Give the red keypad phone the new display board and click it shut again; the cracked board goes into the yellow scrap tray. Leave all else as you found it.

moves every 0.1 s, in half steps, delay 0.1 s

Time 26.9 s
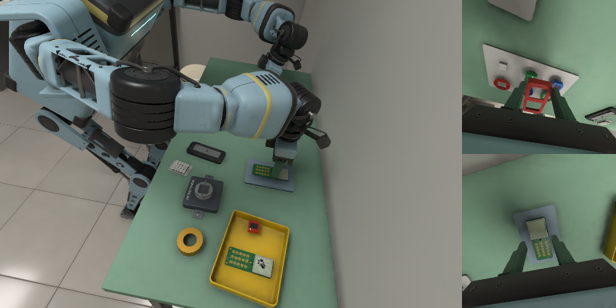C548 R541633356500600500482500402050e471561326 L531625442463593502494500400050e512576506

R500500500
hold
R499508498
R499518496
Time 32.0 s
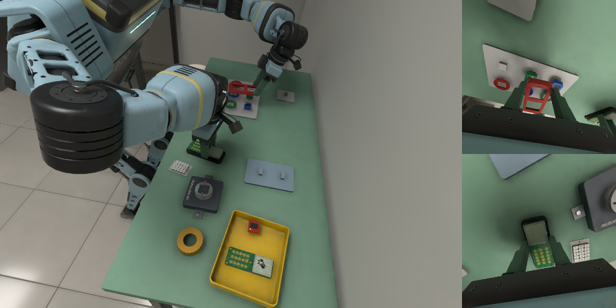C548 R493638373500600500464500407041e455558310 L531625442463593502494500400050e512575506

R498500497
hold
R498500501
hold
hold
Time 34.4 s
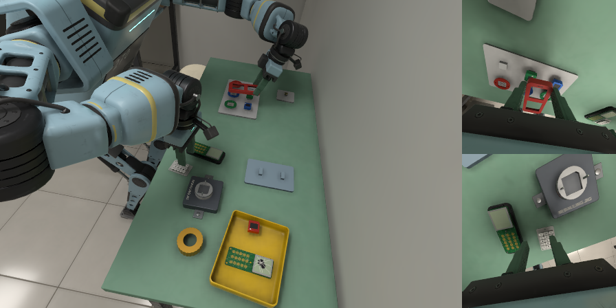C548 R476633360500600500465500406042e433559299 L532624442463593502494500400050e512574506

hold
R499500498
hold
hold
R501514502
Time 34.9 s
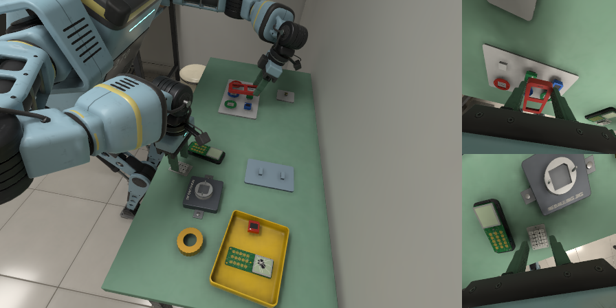C548 R473635358500600500465500406042e429561298 L531625442463593502494500400050e512575506

R501526502
R500528500
R500522500
R500512500
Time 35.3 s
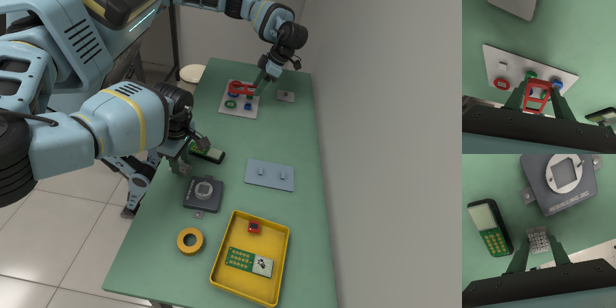C548 R473639358500600500464500407042e430562298 L531625442463593502494500400050e512575506

hold
hold
R500500500500500500489
hold
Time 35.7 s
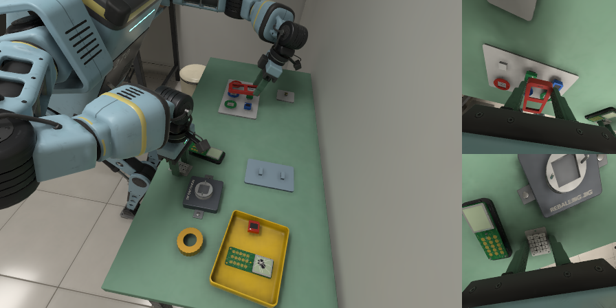C548 R473641358500600500465500406042e431562298 L531625442463593502494500400050e512575506

hold
hold
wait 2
R501486502
R505470506
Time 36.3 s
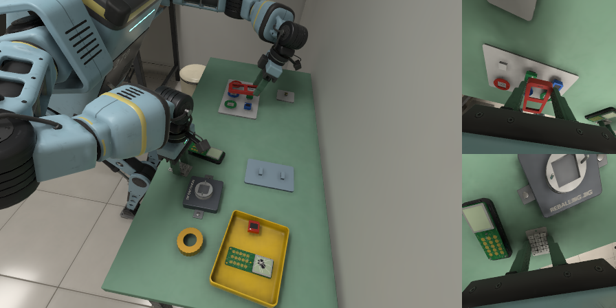C548 R473640358500600500465500406033e431562298 L531625442463593502494500400050e512575506

R521460531
R537462558e573476530
R546476570500502500500e590480542
R545492569e588484549
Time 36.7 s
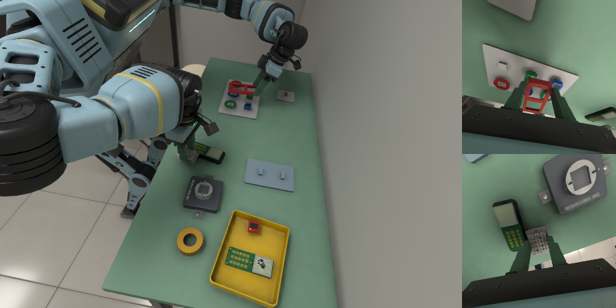C548 R479632367500600500464500407033e439558302 L531625442463593502494500400050e512575506

R530504550e561496534
R517512525e531504521
R507510510e512504506
Re502506499
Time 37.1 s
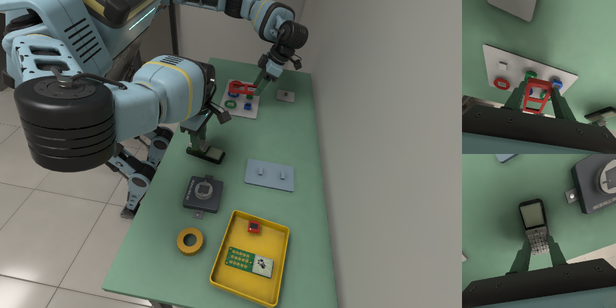C548 R485634376500600500464500407033e453556309 L531625442463593502494500400050e512574506

hold
hold
R500506497
R500512497
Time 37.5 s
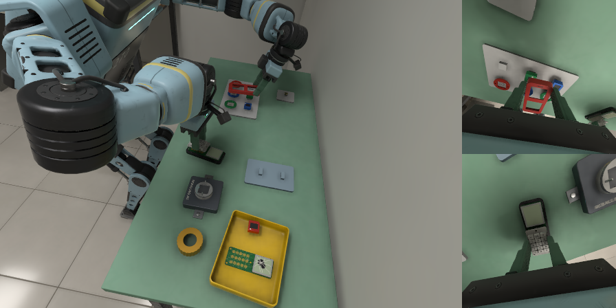C548 R485634376500600500464500407033e453557309 L531625442463593502494500400050e511574506

R500514500
R500512500
R500510500
R500508500
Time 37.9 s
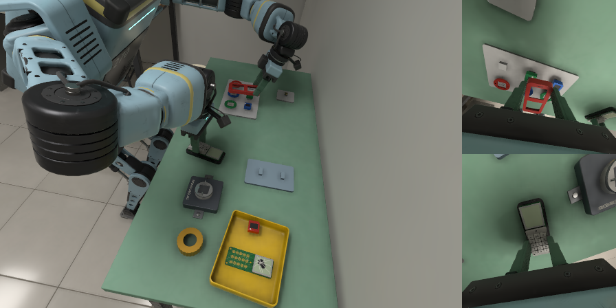C548 R485637376500600500464500407033e453558309 L531625442463593502494500400050e512574506

hold
hold
R500500500500500500509
hold
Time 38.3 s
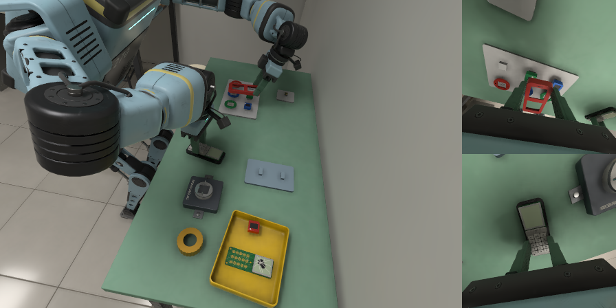C548 R485637376500600500464500407033e453559310 L531625442463593502494500400050e512574506

hold
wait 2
R500492500
R500480500
R500466500
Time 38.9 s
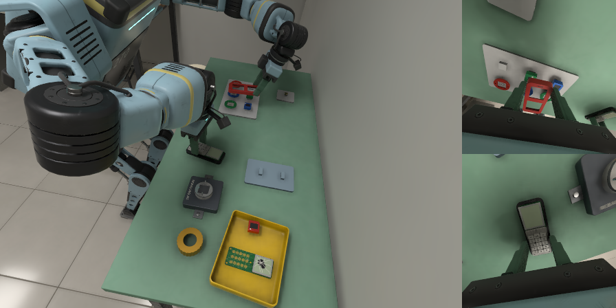C548 R485636376500600500464500407042e453557309 L531625442463593502494500400050e512574506

R499460498
R499464498
R500474500
R500488500
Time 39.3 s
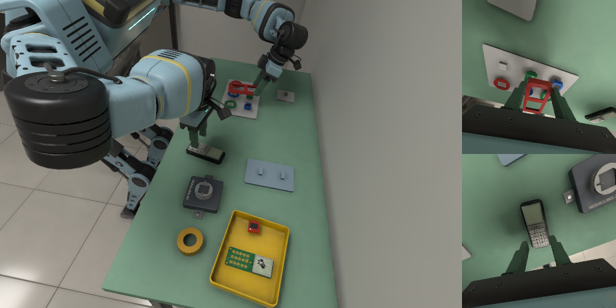C548 R485629376500600500464500407042e452554309 L531625442463593502494500400050e512574506

hold
hold
B500500499
B498499490
B495498475
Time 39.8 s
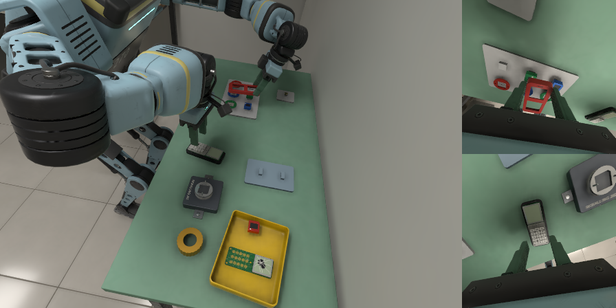C548 R485627376500600500464500407042e451553309 L531625442463593502494500400050e512574506

B492497459
B489497446
B487496437
B487496435
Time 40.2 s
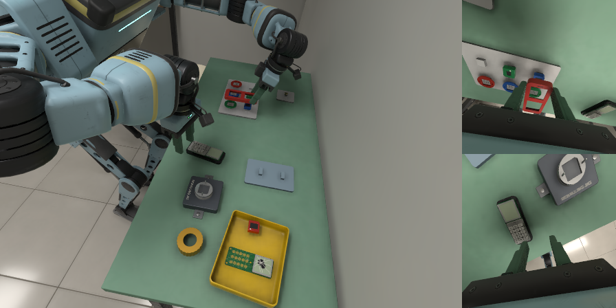C548 R474628366500600500453500412042e432553303 L527625426463593507483500402050e515574492

B488496439
B489497448
R501500502 B492498460
B496499476
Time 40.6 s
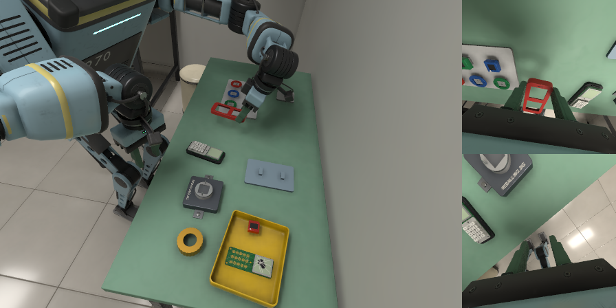C548 R452627353500600500438500422042e400553299 L516625402465593514465500406050e516574469

hold
hold
hold
hold
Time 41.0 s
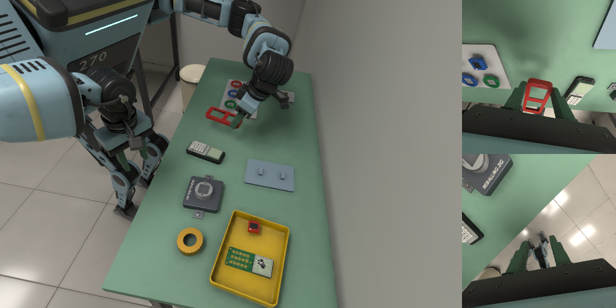C548 R447628350500600500434500425042e393553299 L513625397466593515461500408050e516574464

hold
hold
hold
R509498506500496493460 L498500494
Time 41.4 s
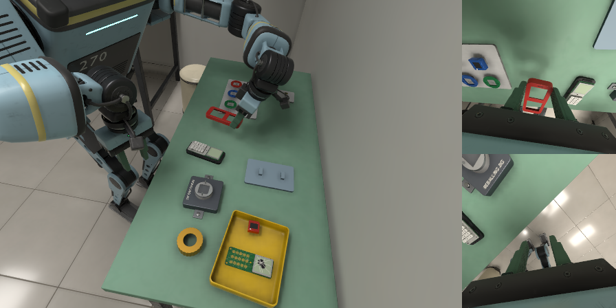C548 R447627350500600500434500424042e393553299 L513625397466593515461500408050e516574464

R520494513499492486460 L492500486
R531490517499490478463 L485500474
R538488524498486471500 L480500460500498500500
R541488527497484470500 L475500451
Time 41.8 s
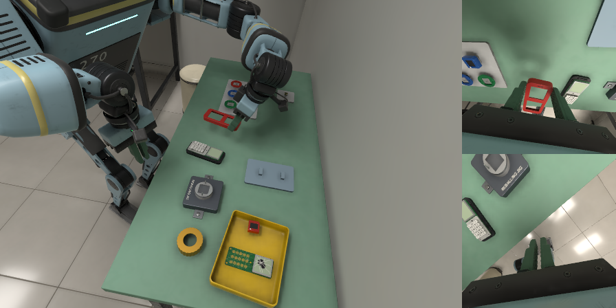C548 R452626353513599499440507420001e394553299 L511625393466593515461500408050e515574461

R541488527497484470500 L474500449
R543486527499484468500e508508501 L476500448
R542484528499484468500e506514498 L476500448499498498500
R541484527499484468500 L475502451
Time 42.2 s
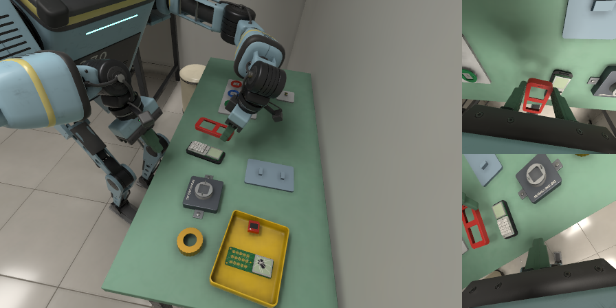C548 R462623360536593501453518413000e396553300 L505625382465593515462500408050e510574450

R541486527499484468500 L475504454500498500500
R541484527499484468500 L481510462
R539484528499484468500 L485518471
R537484529497484470500 L491524482
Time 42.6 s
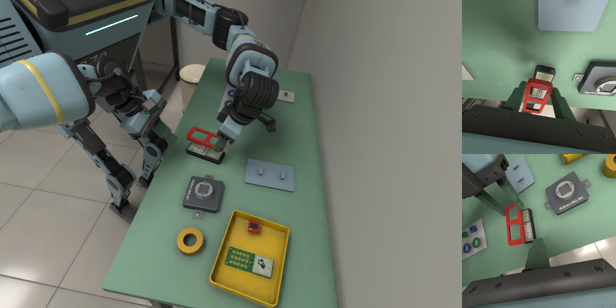C548 R472619366559581506472527408000e399557300 L500627372465593514463500407050e503575439

R535484526498486471500 L496526491
R527488519499490478500 L498522497
R517492512499494486500 L499514498
hold
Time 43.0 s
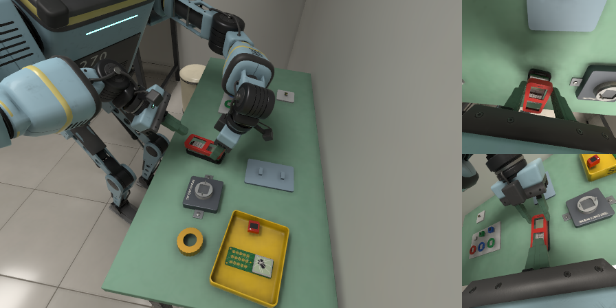C548 R477617371570571510484529406000e401559300 L499632370465593514463500407050e501577437

R503498500
hold
R500500500
R500504500 L501500502
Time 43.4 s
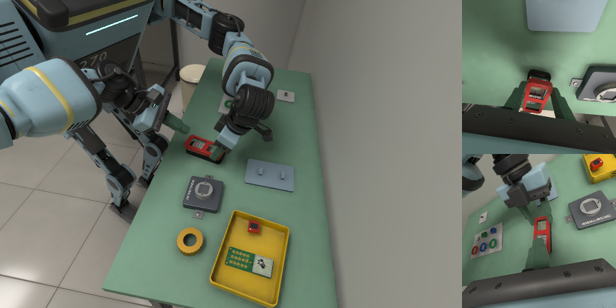C548 R478617371571569510485529406000e401560301 L500632370465593514463500407050e501577437

R511516502 L501504502
R526530505500498500500 L504510502500498500500
R539546508e530538510 L504514502
R547556509e539544515 L504512502
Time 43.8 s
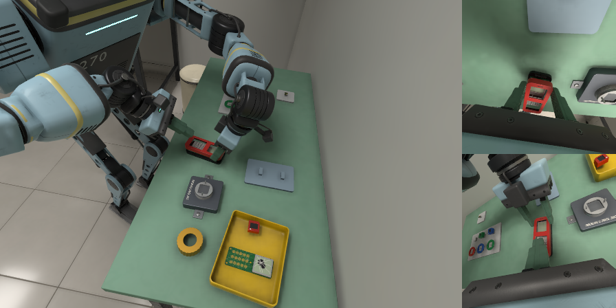C548 R482621372571569511486529405000e404562301 L500633371465593514464500407050e501578437

R543550507 L501512502
R535536506 L500510503
R528522504 L500506500
R521516504 L500506500
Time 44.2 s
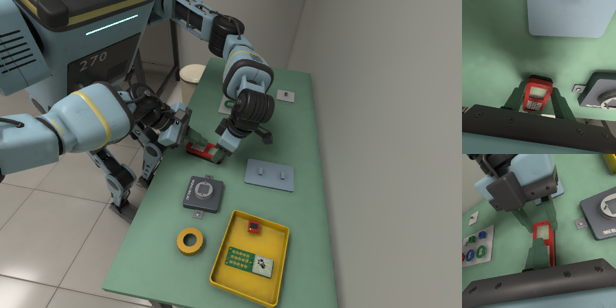C548 R491632373571569511486529405000e413570305 L500636371465593514464500407050e501579438

R512508503
hold
hold
R499500498
hold
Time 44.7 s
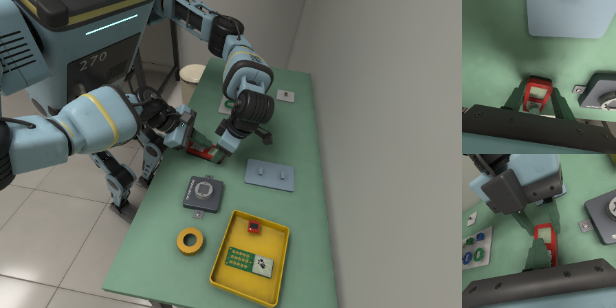C548 R493633374571569511486529405000e414571306 L500636371465593514464500407050e501579437

hold
R500508500500498500500
R502516499
R502520499
R503520500e506506505
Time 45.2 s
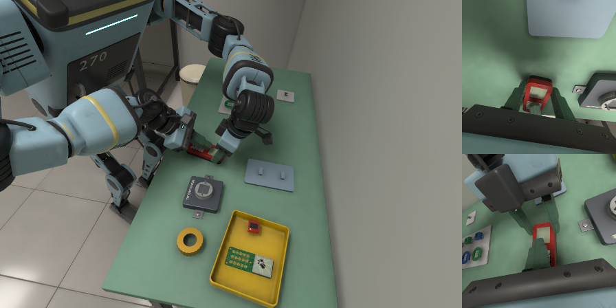C548 R493635373571569511487529405000e414572306 L500636371465593514464500407050e501579438

R504524502e513498507
R503532500e513502507 L500502500500498503500
R500540497e510510507
R499544498e506520505
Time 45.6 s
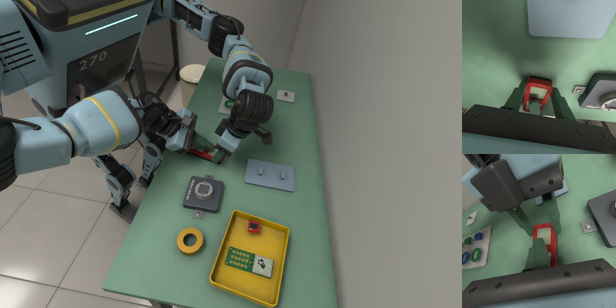C548 R494635374573567512488529405000e415571307 L500636371466593513464500407050e501579438

R498544497e508518507
hold
hold
hold
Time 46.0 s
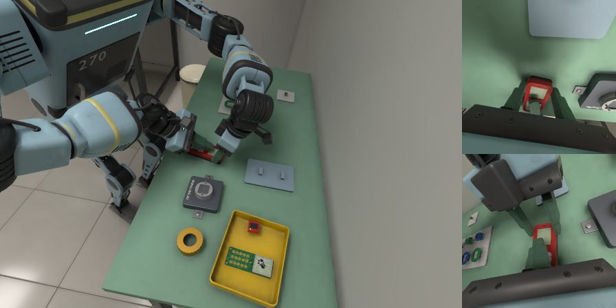C548 R494635374574566512489530405000e415572307 L500636371466593513464500407050e501579438

R498528497
R495510496
R486490495
R479466496
R462442494 L500498500
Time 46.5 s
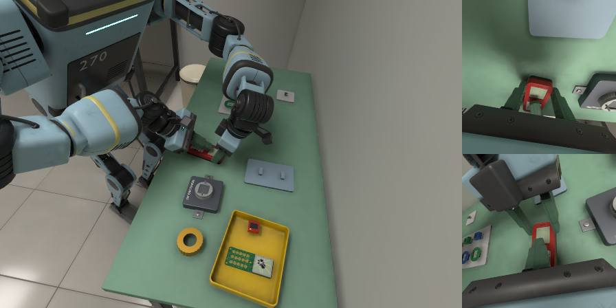C548 R493635373572569511487529405000e414569306 L500636371465593513464500407050e502579438

R446428491 L500496500
R446426491 L500494500
R454428492 L500494500
R469446496 L500494500
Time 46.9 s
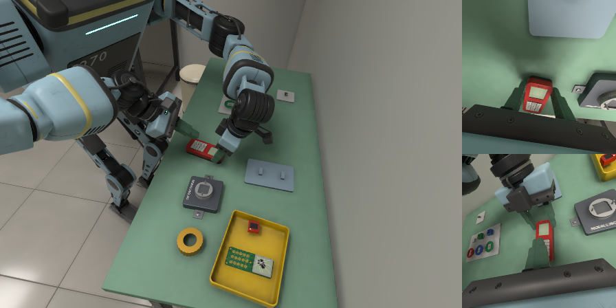C548 R483620372571569511486529405000e406558302 L500636371465593513464500407050e502579438

R480466497
R492484499 L500498500
R497496500
hold
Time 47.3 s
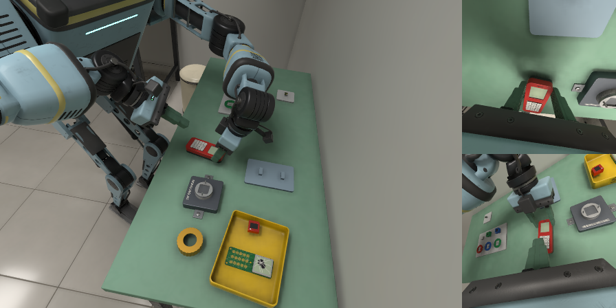C548 R478611371571569511486529405000e400552301 L500635371465593513464500407050e502579438

hold
L500502500
L500506500
L500508500
L500508500
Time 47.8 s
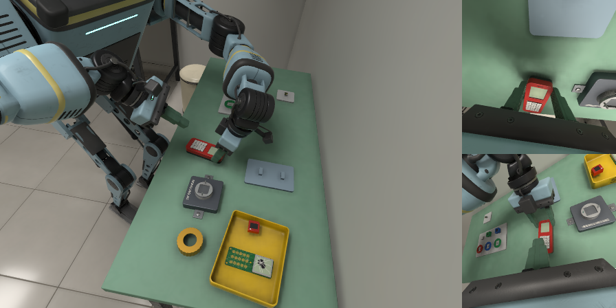C548 R478611371571569511486529405000e400552301 L500636371465593513465500407050e502579438

hold
hold
R500496500500500500540 L500502500500502500516
R500490500500500500540 L500498500
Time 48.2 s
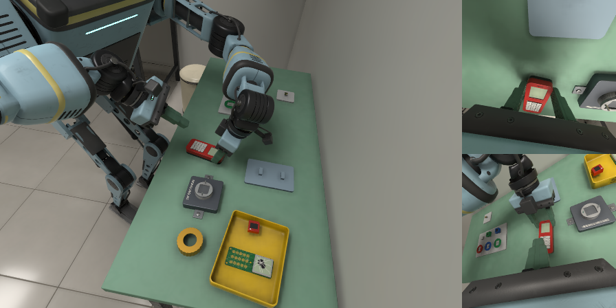C548 R478611371571569511486529405000e400552301 L500636371465593513464500407050e502579438

R500480500500500500540 L500486500
R500474500500500500540e492486499 L500470500500500500515
R500470500500500500540e491482502 L500454500
R500468500500500500539e492478503 L500442500
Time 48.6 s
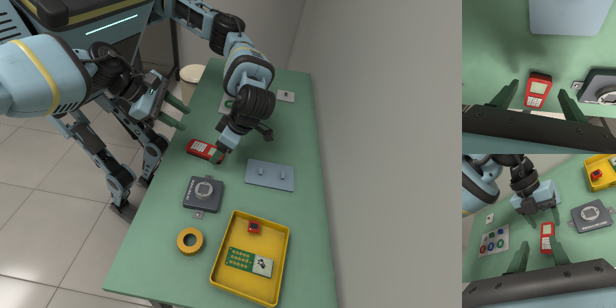C548 R478606371571569511486530405055e399548302 L500630371465593513464500407080e502577438

R498472501e495484504 L500434500
R500478500 L500434500
R500486500 L500452500
R500492500 L499470498
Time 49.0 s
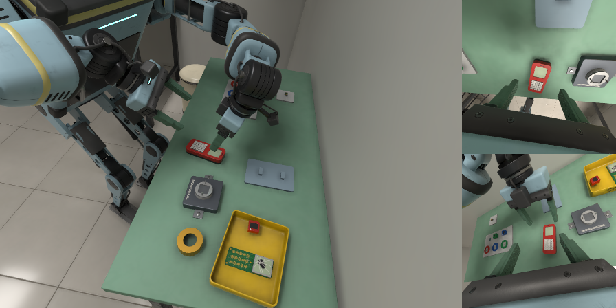C548 R478601371571569511486529405080e398546302 L500618371466593513464500407080e503571438

L499486498
L500496500
hold
hold
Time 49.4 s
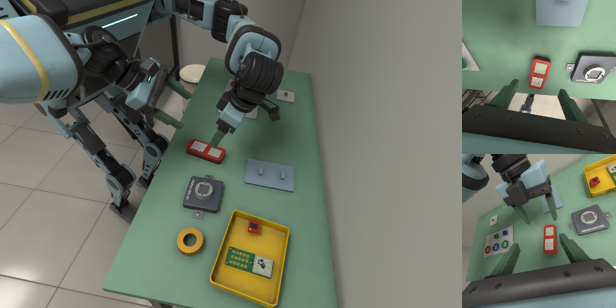C548 R478600371571569511486530405080e397545302 L500615371465593514463500407080e503569438

hold
hold
hold
hold
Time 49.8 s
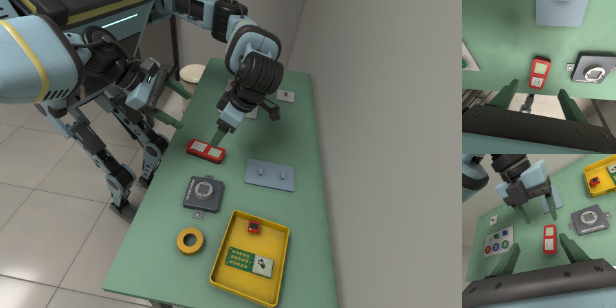C548 R478600371571569511486530405080e397545302 L500615371465593513464500407080e503569438

hold
hold
hold
hold
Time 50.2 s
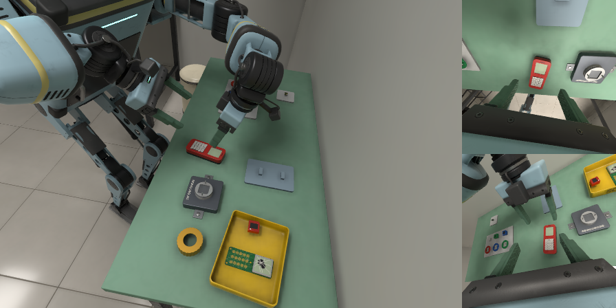C548 R478600371571569511486530405080e397545302 L500615371465593513464500407080e503569438

done
